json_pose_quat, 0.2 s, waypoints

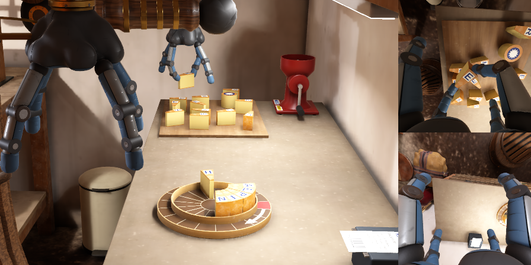R 757 -198 310, 0 0 -100, 0 100 0, 195, tips 0 -110 179, 109 0 179, 0 109 179, -109 0 179. L 82 804 139, 0 1 -100, 6 100 1, 55, tips 0 38 178, 119 0 176, 0 -37 178, -119 0 176. Base. Camera 1370 -680 573, -60 73 -31, 77 64 1
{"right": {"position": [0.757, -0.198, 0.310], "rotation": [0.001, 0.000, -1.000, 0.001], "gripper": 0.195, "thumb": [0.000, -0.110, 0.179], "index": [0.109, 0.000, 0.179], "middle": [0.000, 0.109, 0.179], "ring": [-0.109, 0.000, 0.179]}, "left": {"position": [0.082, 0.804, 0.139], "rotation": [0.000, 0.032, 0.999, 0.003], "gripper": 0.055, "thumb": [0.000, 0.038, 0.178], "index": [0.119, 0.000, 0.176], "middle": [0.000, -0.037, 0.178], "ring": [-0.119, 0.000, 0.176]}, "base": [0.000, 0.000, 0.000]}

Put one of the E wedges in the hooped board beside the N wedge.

{"right": {"position": [0.757, -0.199, 0.310], "rotation": [0.001, 0.000, -1.000, 0.000]}, "left": {"position": [0.128, 0.757, 0.138], "rotation": [-0.002, 0.131, 0.991, -0.003], "gripper": 0.040, "thumb": [0.000, 0.030, 0.175], "index": [0.116, 0.000, 0.176], "middle": [0.000, -0.027, 0.174], "ring": [-0.116, 0.000, 0.177]}}
